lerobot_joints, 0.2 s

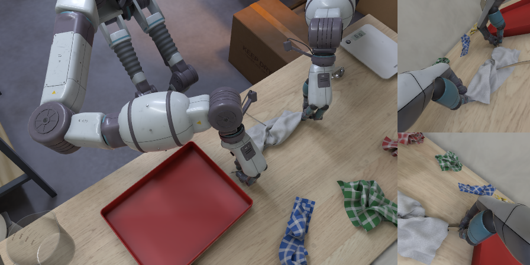R joints 113 41 -69 102 60 -88 54, 809 -128 875, -17 -1 -99, 99 4 -17, 0, tips 21 49 152, 31 65 155, 5 64 154. L joints 108 50 -64 109 67 -72 26, 782 152 887, 0 0 -100, -87 49 0, 0, tips 22 -54 152, 31 -68 156, 7 -54 151. Torso joints 279. Base. Camera 1069 -467 1790, -41 29 -87, 58 82 0
{"right_j1.pos": 112.7, "right_j2.pos": 40.7, "right_j3.pos": -68.5, "right_j4.pos": 101.7, "right_j5.pos": 59.8, "right_j6.pos": -88.3, "right_j7.pos": 53.5, "right_grip.pos": 0, "right_thumb_x.pos": 21.0, "right_thumb_y.pos": 48.7, "right_thumb_z.pos": 152.2, "right_index_x.pos": 30.5, "right_index_y.pos": 65.3, "right_index_z.pos": 154.8, "right_middle_x.pos": 5.5, "right_middle_y.pos": 63.5, "right_middle_z.pos": 153.7, "left_j1.pos": 108.3, "left_j2.pos": 50.3, "left_j3.pos": -64.0, "left_j4.pos": 109.2, "left_j5.pos": 66.7, "left_j6.pos": -71.5, "left_j7.pos": 26.4, "left_grip.pos": 0, "left_thumb_x.pos": 22.1, "left_thumb_y.pos": -53.8, "left_thumb_z.pos": 152.3, "left_index_x.pos": 31.4, "left_index_y.pos": -67.9, "left_index_z.pos": 156.5, "left_middle_x.pos": 7.1, "left_middle_y.pos": -54.2, "left_middle_z.pos": 151.0, "t1.pos": 278.7, "forward.pos": 0.0, "left.pos": 0.0, "turn_left.pos": 0.0}

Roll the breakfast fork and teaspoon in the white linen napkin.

{"right_j1.pos": 113.4, "right_j2.pos": 40.1, "right_j3.pos": -68.9, "right_j4.pos": 100.1, "right_j5.pos": 62.0, "right_j6.pos": -89.2, "right_j7.pos": 52.7, "right_grip.pos": 0, "right_thumb_x.pos": 28.6, "right_thumb_y.pos": 78.6, "right_thumb_z.pos": 139.2, "right_index_x.pos": 28.4, "right_index_y.pos": 40.2, "right_index_z.pos": 142.5, "right_middle_x.pos": 6.2, "right_middle_y.pos": 56.9, "right_middle_z.pos": 150.2, "left_j1.pos": 108.1, "left_j2.pos": 50.5, "left_j3.pos": -64.0, "left_j4.pos": 109.3, "left_j5.pos": 66.7, "left_j6.pos": -71.4, "left_j7.pos": 26.3, "left_grip.pos": 0, "left_thumb_x.pos": 25.3, "left_thumb_y.pos": -83.7, "left_thumb_z.pos": 138.0, "left_index_x.pos": 28.0, "left_index_y.pos": -37.9, "left_index_z.pos": 143.3, "left_middle_x.pos": 7.0, "left_middle_y.pos": -49.7, "left_middle_z.pos": 148.2, "t1.pos": 280.3, "forward.pos": 0.0, "left.pos": 0.0, "turn_left.pos": 0.0}
